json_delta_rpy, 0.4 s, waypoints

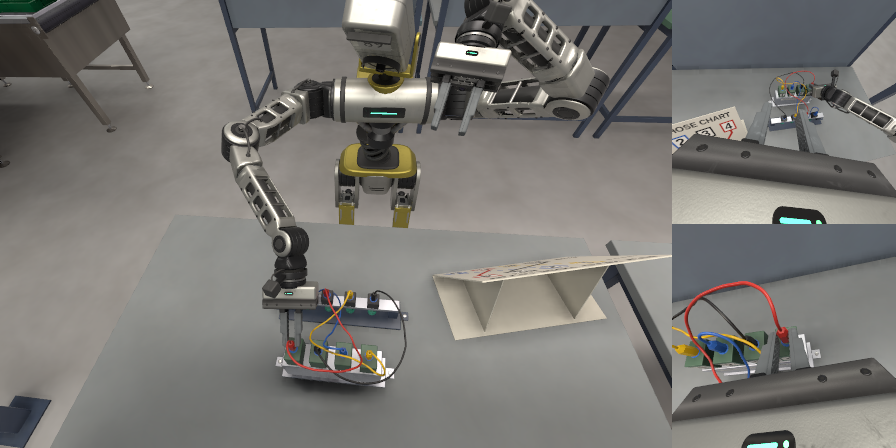R 708 -178 183, 76 5 -65, 7 -100 0, 15. L 433 96 529, 75 -25 -61, -32 -95 -2, 35. Base. Camera 885 -36 842, -59 -10 -80, -10 99 -5

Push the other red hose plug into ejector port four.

{"right": {"position": {"x": 0.7, "y": -0.6, "z": -24.9}, "rotation": {"roll": 0.3, "pitch": 0.1, "yaw": 0.0}, "grip": 0.00}, "left": {"position": {"x": 0.3, "y": -0.1, "z": -0.2}}}
